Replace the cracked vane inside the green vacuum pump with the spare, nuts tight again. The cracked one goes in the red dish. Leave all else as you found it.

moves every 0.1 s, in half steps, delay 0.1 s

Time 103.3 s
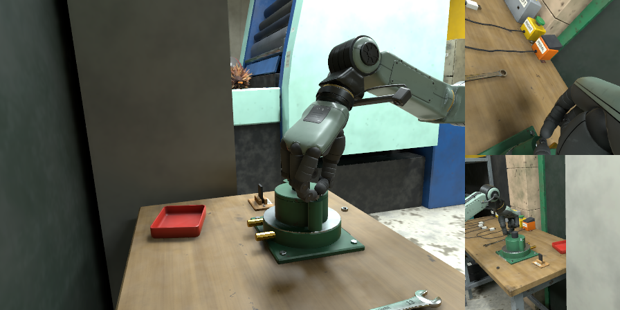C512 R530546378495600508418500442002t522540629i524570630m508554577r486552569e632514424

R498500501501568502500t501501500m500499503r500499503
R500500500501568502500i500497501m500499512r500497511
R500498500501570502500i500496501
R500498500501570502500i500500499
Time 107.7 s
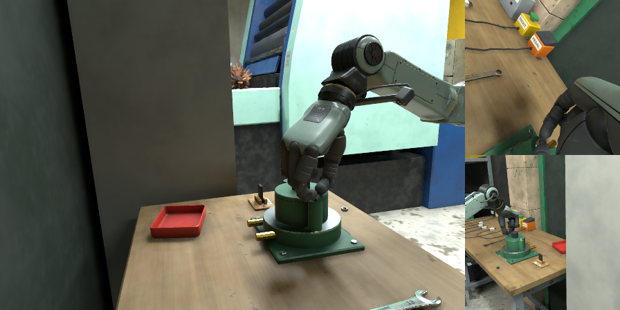C512 R530546378495599509415500447002t522540629i525570630m508553579r486550570e632514423

R500502500501570502500t501502499i500498500m500500510r500498510
R500498500501570502500i500496501
R500498500501570502500t501502499i500501500
R501500502501564502500t500504498i500499498m500500502r500500501
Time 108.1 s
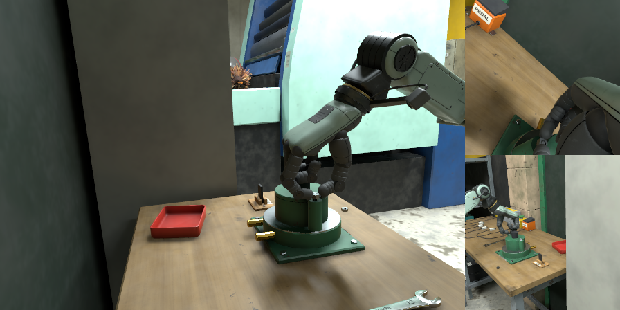C512 R530546379499600510400500491001t522540629i524569631m508552588r486548579e634514419

R499500503503538501500t500504499i500498498m500500497r500500497
R498498501502506499500
R499500498500468500500m500500496r500500496
R499500498500440500500i500498499m500500497
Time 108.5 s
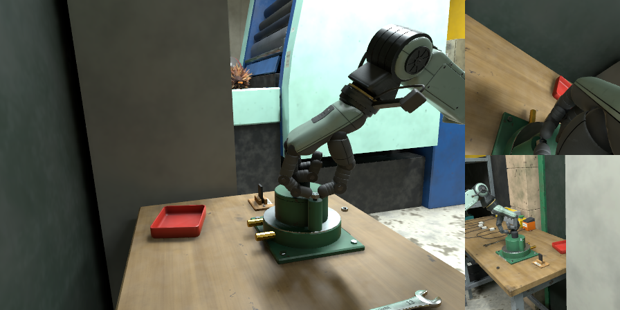C512 R530546379500599510400500503000t522541629i524569630m508553586r486548577e633513416

R498502501500432500500t501505498i501497499m500500497r500501497
R498502501500432500500m500500497r500501497
R498502501500432500500t501506498i501496499m500500497r500501497
R500502500498432501500t501506497i501495498m500500497r500501497
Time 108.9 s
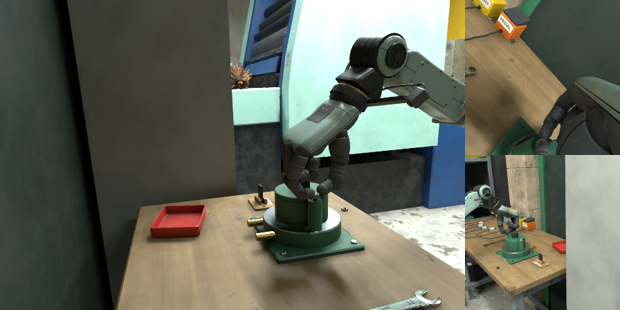C512 R530546378495599510412500453000t522542629i525569630m508553582r486549573e633515422

R500502500497432499500t501507497m500501497r500501497
R499502498499430498500t501508496i501494497m500501497
R499502498500440500500t501506498i500495498
R500502500500490500500t500502499i500498499m500499501r500500501
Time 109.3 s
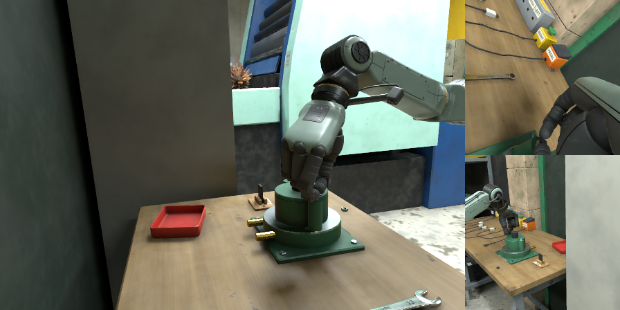C512 R530546378491599506445500417001t522541629i525568630m508554578r486550570e627512426

R498502501499542498500t500499500i500501500m500499502
R498502501499564498500
R501502502500570500500t500499500i500502500
R500500500501570502500t500499500i500502500
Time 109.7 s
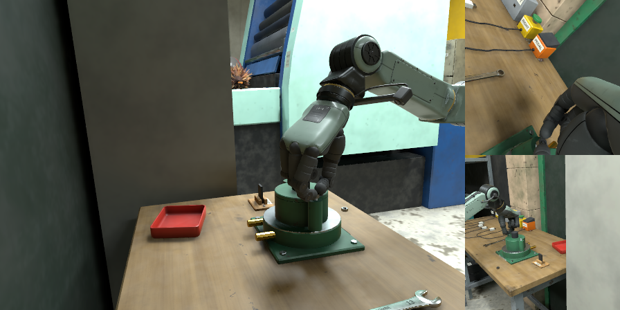C512 R530546379495600508420501440001t522541629i525569630m508553580r486550571e631514424

R500500500501568502500t500502499i499500500m499500510r500498509
R500500500501568502500t501505498i500497499m500500508r500498507
R500500500501570502500m500500504r500499503
R500498500501568502500m500500497r500501498
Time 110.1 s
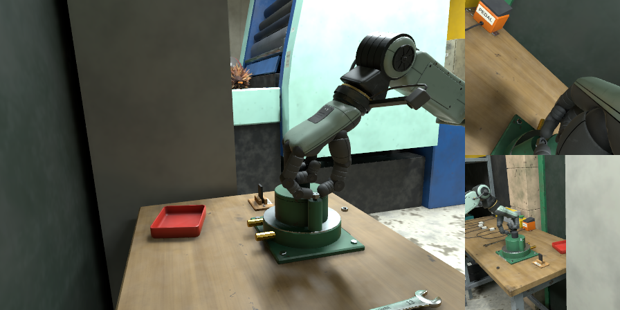C512 R530546379500600510400500495000t522541628i525570630m508552588r486548577e633514418

R500500500501544502500r500501497
Rm500500497r500501498
R498500501t501504499i500497500m500500497r500500498
Rt501505498i500497499m500500497r500500497
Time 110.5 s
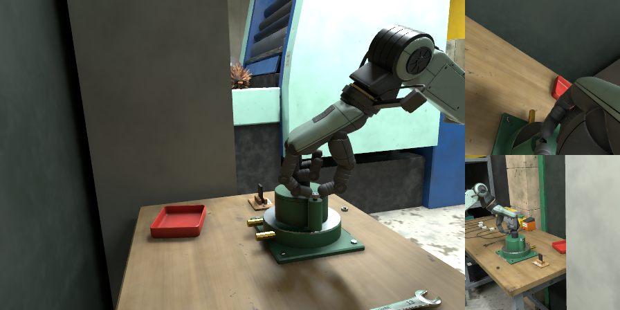C512 R531546379501599510401499514000t522542628i525569630m508552583r486550574e632512415

R498502501500498500500t501506498i500496499m500500497r500501497
R499502498500474500500t501507497i501496498m500501497r500501497
R499502498502446499500t501508497i501495498m500501497r500501497
R499502498499432498500i501494497m500501497
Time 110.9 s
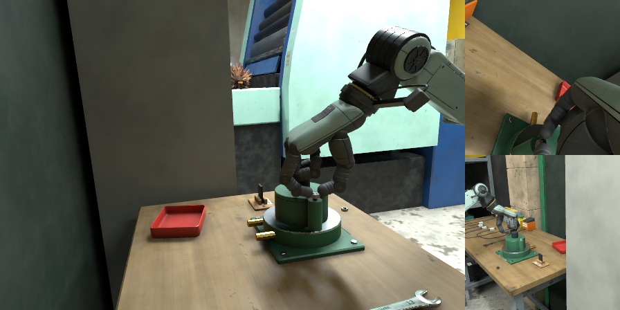C512 R530546379500599511400500500000t522542629i525569630m508553580r486550571e633513416

R499502498499430498500m500501497r500501498
R499502498500432500500
R499502498498432501500
R499502498498432501500
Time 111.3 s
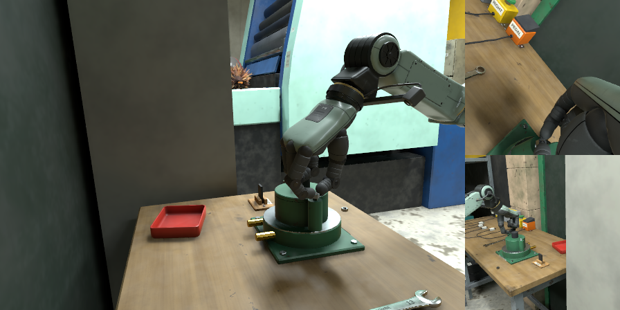C512 R530546379495599510414500450000t522542629i524569630m508554577r486551569e633515422

R499502498500432500500
R499502498500434500500t501507497i501495498r500500499
R500502500499478498500t500503499i500498499
R500502500499534498500t500499500i500501500r500500501
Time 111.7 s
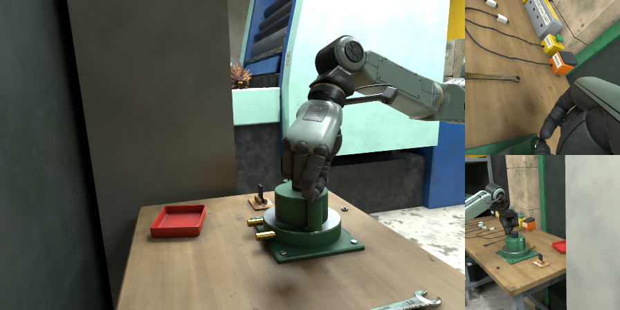C512 R530546378491599506444500417001t522542629i524569630m508554576r486552568e627512426

R500504500500562500500r500500501
R500504500500570500500i500501500
R500506500500570500500t500498500i500501500
R499508503501568502500t501501500i500500501m500499507r500498506
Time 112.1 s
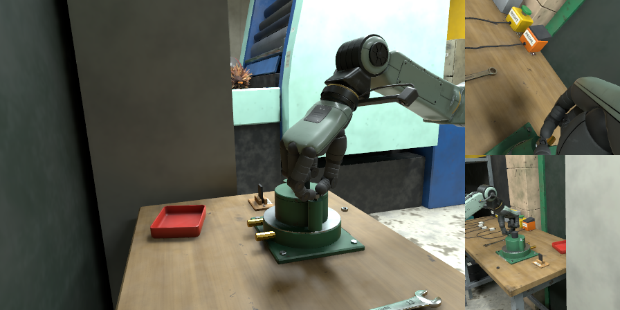C512 R530546379495600509414500449002t521540629i524570630m508554576r486552569e632514423

R499506503501568502500m500498513r500497511
R500502500501568502500t501506498i500497499m500499510r500498508
R502500499501568502500t502508497i501494497m500500501r500500501
R500500500501550502500t501509496i501493496m500500496r500500496
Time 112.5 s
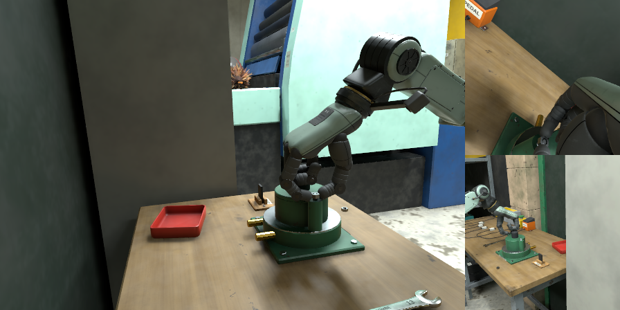C512 R531547379500600510400500504001t522541629i524570630m508553587r486549577e633513417

R499498498500524500500
Rm500500496r500500497
Rt502508497i501495498m500500496r500501497
Rr500501497
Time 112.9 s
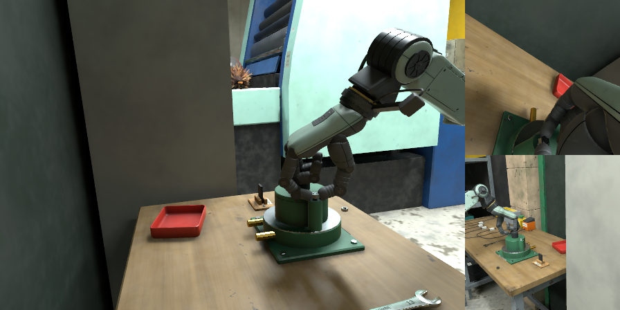C512 R531547379502600510401500514000t521542629i524569630m508553581r486549573e632513415

R497500499501480502500t502507497m500500496r500501497
R497500499500452500500r500501497
R497500499500436500500t502506497i501496498m500501497r500501497
R497500499500432500500m500501498
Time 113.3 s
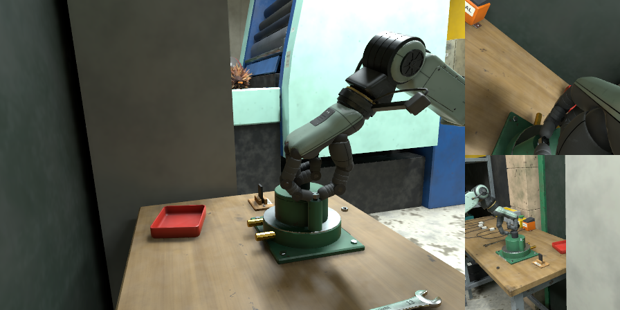C512 R530547379498599511401500484000t522542629i525569630m508553577r486551569e634514419

R499500498500432500500r500501498
R499500498499434498500m500501499
R499500498499434498500
R499500498497432499500
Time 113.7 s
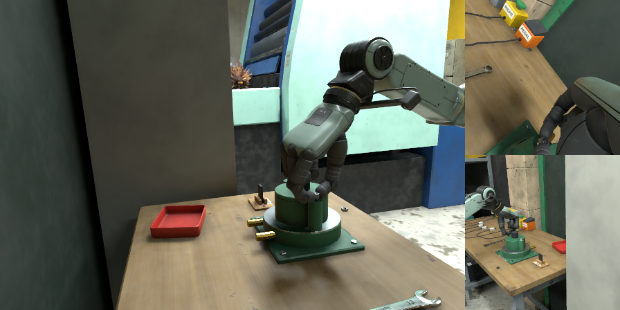C512 R530547379493599509422500437001t522541629i525569630m508554576r486552567e632514424

R501500497498430501500
R501500497500432500500
R499498498499452498500t500505498
R499498498499480498500
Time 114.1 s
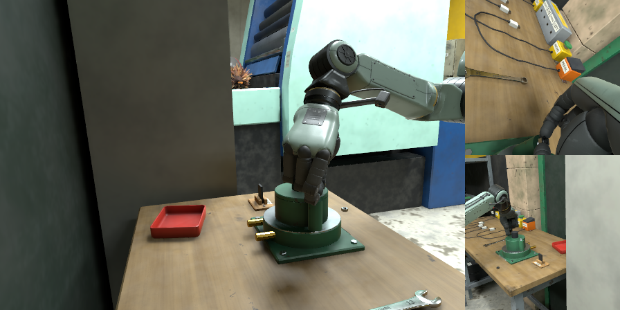C512 R530547378490599505457500410001t522542628i525569630m508554576r486552567e626511426

R502496499
R502492499
R500488500
R498486501t502505498
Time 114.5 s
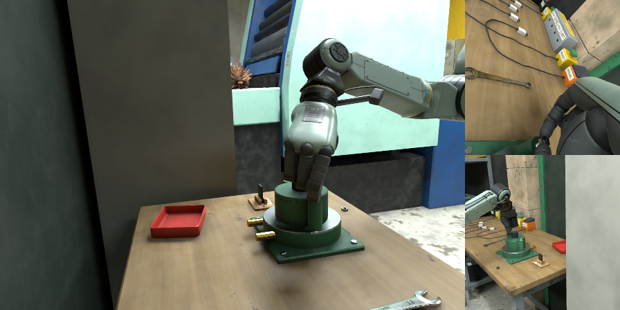C512 R530545378490599504461499408001t521542628i525569630m508554576r486552567e623510426

R498482501
R500478500
R502482499
hold
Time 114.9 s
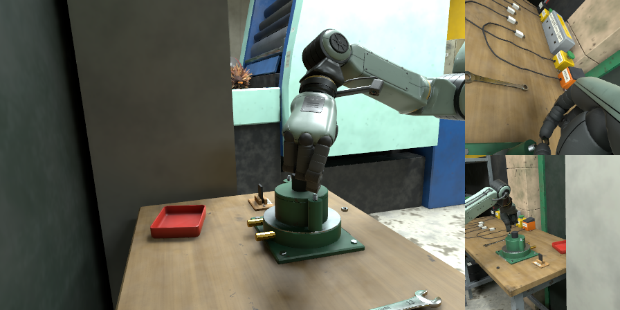C512 R530541378490599504461499408001t522542628i525569630m508554576r486552567e622509426

hold
R520506501501498497500
R542514501501496497500t501506498
R569522500498494497500
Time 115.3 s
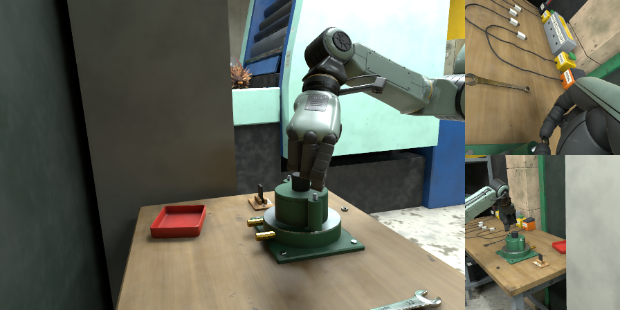C512 R533542378491600504462500408001t522542628i525569630m508554576r486552567e623510426

R590528498498492494500
R595538499497488492500
R593548499497486492500
R577566500499488491500
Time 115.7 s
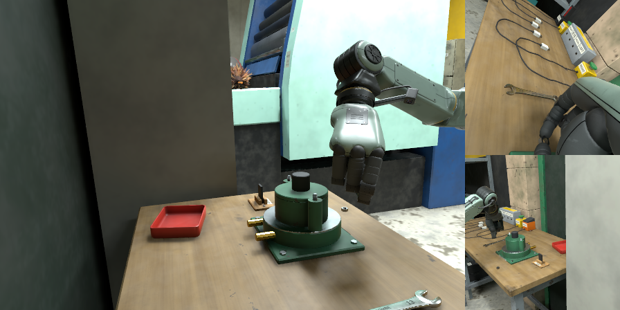C512 R552549377495600501469500405001t521542628i525569630m508554576r486552567e637517429

R557578499499490491500
R531570499498492494500
R513556501
R503538501499498498500
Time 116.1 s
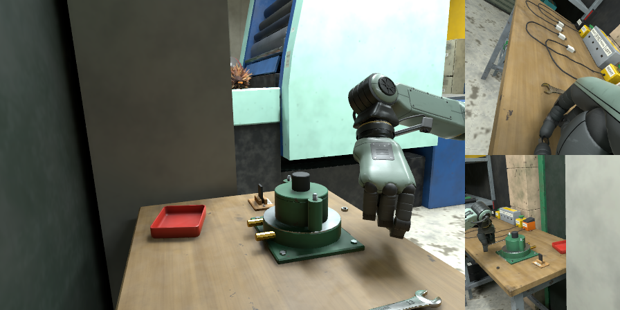C512 R563566377499600500475500403001t521542628i525569630m508554576r486552567e648521431

R503526501
R500516500
R500512500t501504498i500496498
Rt500501499i500499499
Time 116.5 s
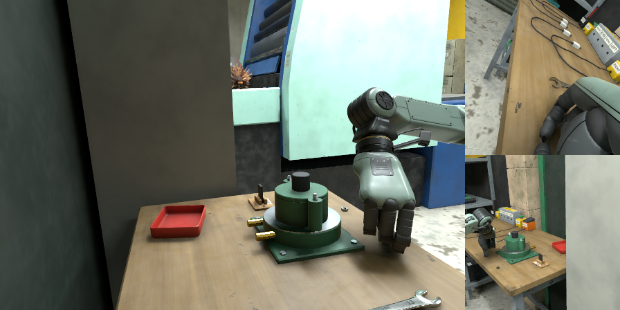C512 R563570377500600500476500403001t521542628i525569630m508554576r486552567e648521432

R500502500t500499500i500501500
hold
Rt500499500i500501500
Ri500501500
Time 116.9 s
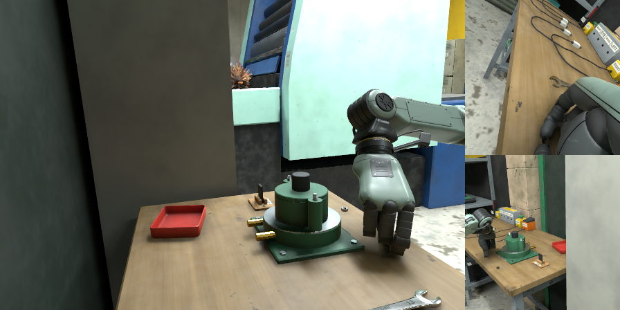C512 R563570377500600500476500403003t521541629i525571630m508554576r486552567e648521432

Rt500497500i500503500
Rt501495500i500505500
Rt501496500i500504500m500500501r500499501
Rt500499500i499502500m500499506r500498506
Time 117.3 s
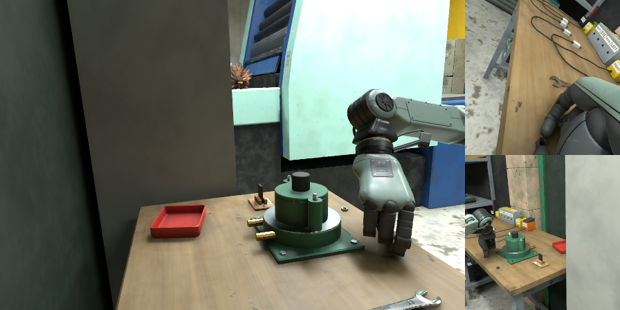C512 R563570377500600500476500403009t522536628i525575630m508554576r486551567e648521432

Rm500498509r500499507
Rt500501500m500498509r500500508
Rm500500507r500499506
Rt501500500m500500505r500498505
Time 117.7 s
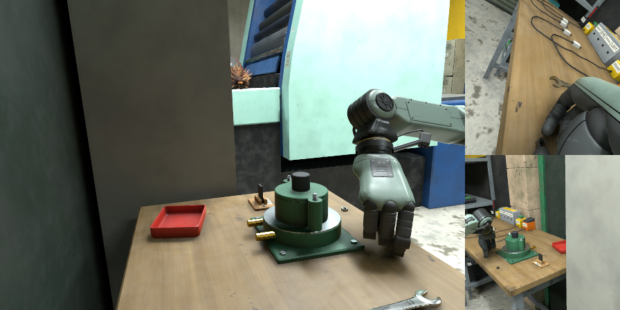C512 R563570377500600500476500403008t522537628i524576630m508552586r486550576e648521432

hold
R500496500500502500500t500498500i499502500
R498472501500506500500t500494500i499506500r500500501
R497446502500514500500t500491501i499509500m500500501
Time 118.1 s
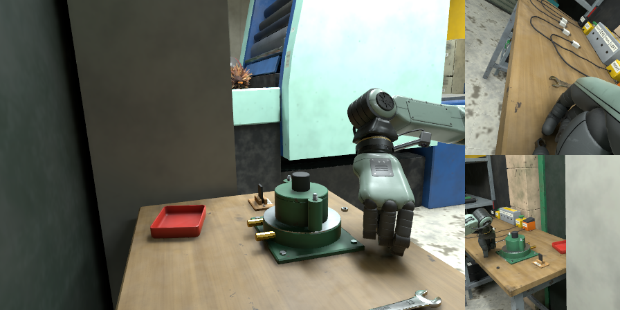C512 R563569377500600500475500403009t522536628i523577630m508552589r486548579e648521432

R484422508500532500500t500491501i499509500
R467410515500550500500t500494500
R444410525500564500500
R426420532500574500500
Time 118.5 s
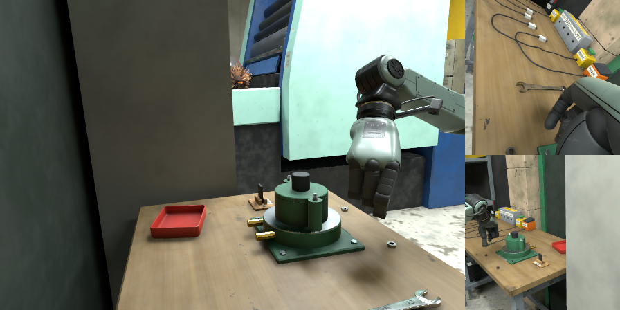C512 R556549381500600500442500419024t522526629i522587630m508552590r486548580e647521431

R413434538500578500500
R403446542500578500500
R400462545503570501500
R407482540503556501500
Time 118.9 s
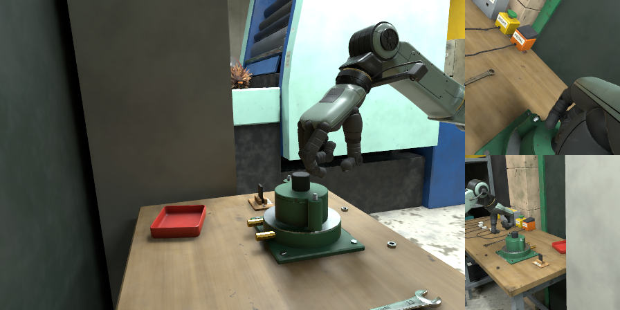C512 R538538389500600499409500458024t522526629i522587630m508552590r486548580e640518429

R438514526501536502500
R474540512501516502500
R497542502
R502528499t500502500i500498500
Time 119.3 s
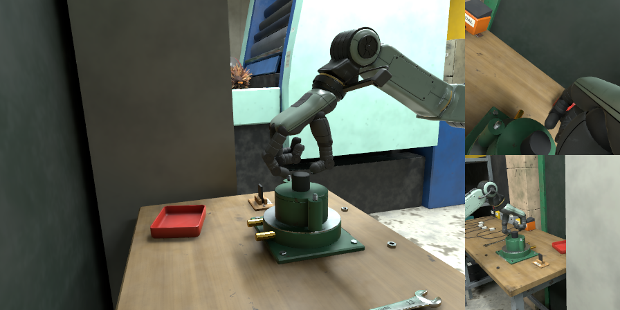C512 R527542394501600499402501480025t522526629i522587630m508552590r486548580e633515427

R500514500501500502500t500505500i501495500
hold
R500504500i501495500
Rt500499500i500495500
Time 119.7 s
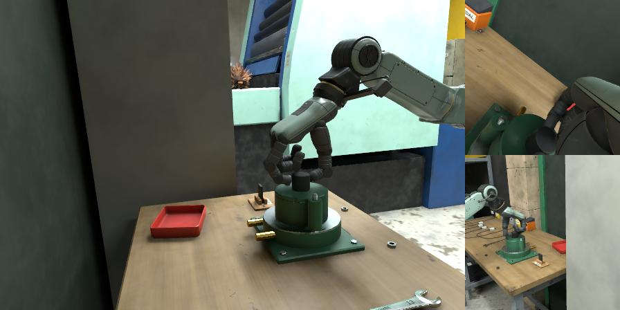C512 R527544394500600500402500480018t522530629i523582630m508552590r486548580e634516427

Rt500497500i500495500
R500500500t500501499i500498499m500500499
Rt501508497i502493496m500500497r500501497
Rt501514496i502488494m500499496r500500496
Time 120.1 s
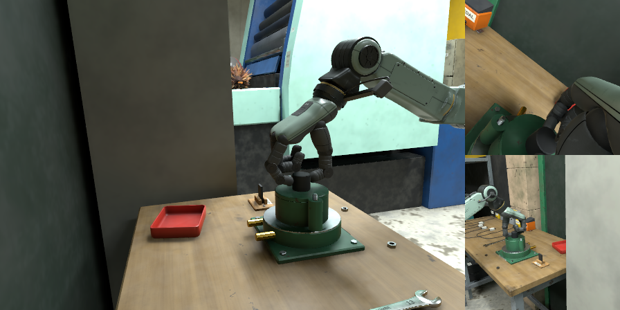C512 R527545394500600500402500480017t522530628i523579630m508552589r486549579e634516427

Rt501514495i502487494m500500496
Rt501515495i502485494m500500496r500500497
Ri503485494m500500496r500500497
Rm500500496r500500497
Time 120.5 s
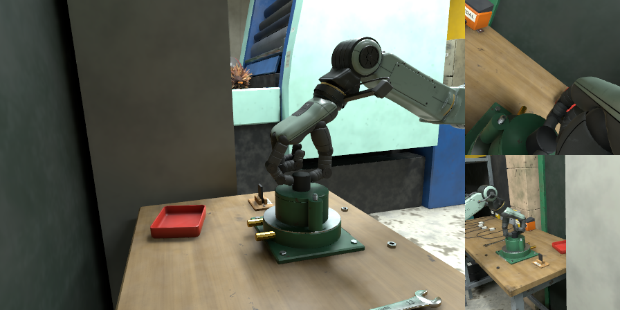C512 R528545394500600500402500480014t522532628i523579630m508552583r486549574e634516427

Ri503484493m500500496r500501497
Rm500500496r500501497
R500498500
R500490500m500501497r500501497
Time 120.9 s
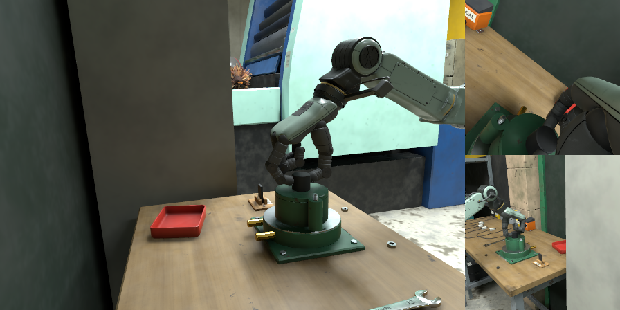C512 R528545394500600500402500480014t522532628i523579630m508552579r486550571e634516427

R500480500
R500460500
R500444500m500501499r500502498
R500436500
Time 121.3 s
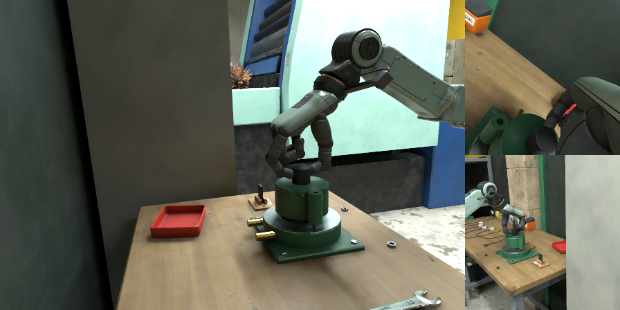C512 R528538394500600500402500480015t522532629i523579631m508553576r486551568e632515427

R501436502
R501438509500498500500
R503444519500494500500
R510460548500486500500
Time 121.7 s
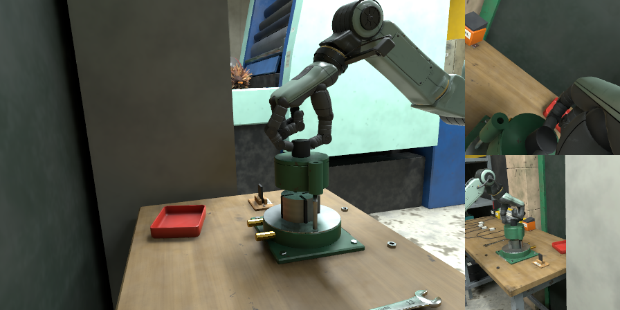C512 R528527395499600500402499479015t522532629i523579631m508554576r486552567e629513426

R516480576500480500500
R518496589499476498500
R519502590499472498500
R520508588500470500500
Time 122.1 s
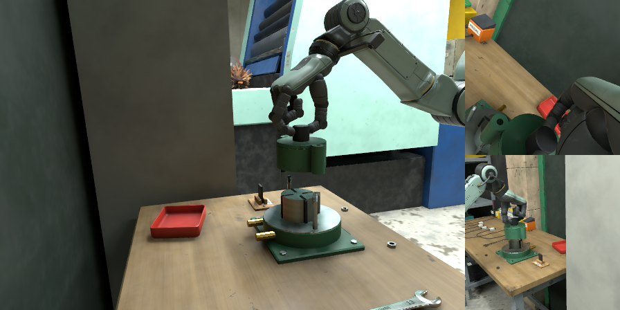C512 R532524414500600500408499461015t522532629i523579631m508554576r486552567e629514436

R518512586502470499500
R517518584501470497500
R516524583499468498500
R516536578500470500500
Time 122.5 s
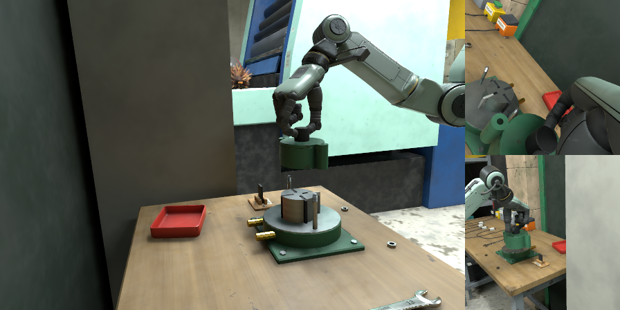C512 R536529433500600500420500440015t522532629i523579631m508554576r486552567e631515445

R516548571500472500500
R513560556502474499500
R509568539502478499500
R505564523500484500500
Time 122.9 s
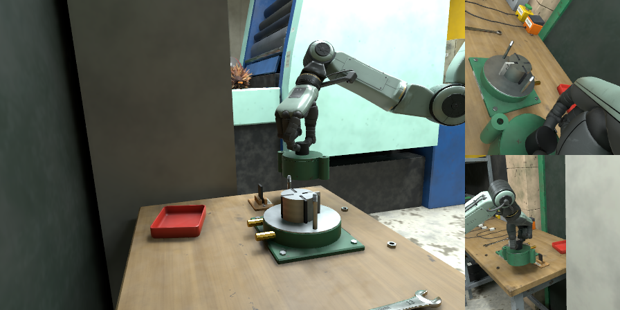C512 R539543446500600500434500425015t522532629i523579631m508554576r486552567e633515451

R504554509500490500500
R501538502
R502522499
R502510499
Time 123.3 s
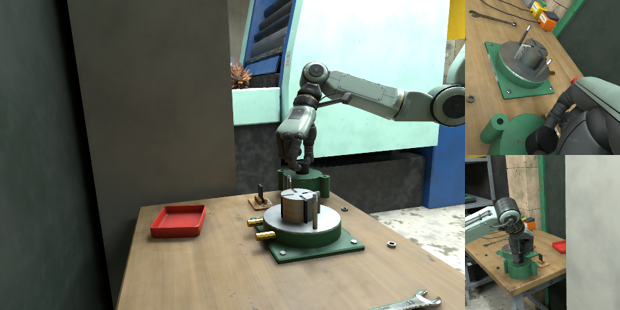C512 R539553447500600500437500422015t522532629i523579631m508554576r486552567e634516451

R500510500t501511496i502488495
Rt500504499i500496499
Rt500499500i500500501
Ri500501500
